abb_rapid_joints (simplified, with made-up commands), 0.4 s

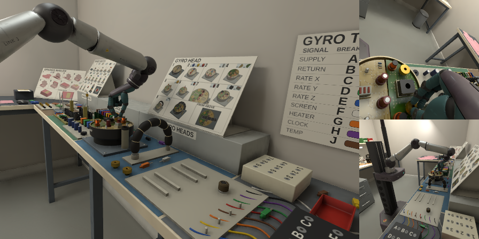R joints -15 59 -18 47 42 102 -135, 599 161 905, 1 0 -100, -73 68 0, 3, tips 15 38 124, 23 55 125, 6 56 125, -10 41 66, -21 39 60. Torso joints 603. Base. Camera 165 -587 1081, 72 66 -21, 68 -73 7
MoveAbsJ [-15.3,59.0,-17.7,46.7,41.8,102.3,-135.4], v10, fine, tool0;
g_MoveTo 2.8;
Set_thumb [14.9,37.7,123.9];
Set_index [23.4,55.0,125.1];
Set_middle [6.4,56.1,125.3];
Set_ring [-10.0,40.6,65.9];
Set_little [-21.1,39.0,59.8];
Set_torso [602.9];
Set_base [0.0,0.0,0.0];

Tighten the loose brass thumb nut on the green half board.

MoveAbsJ [-20.4,43.4,-25.0,78.7,60.2,66.9,-106.5], v400, fine, tool0;
g_MoveTo 4.2;
Set_thumb [14.7,37.9,124.5];
Set_index [23.6,56.7,125.8];
Set_middle [6.5,56.8,125.8];
Set_little [-20.8,38.9,59.8];
Set_torso [601.9];
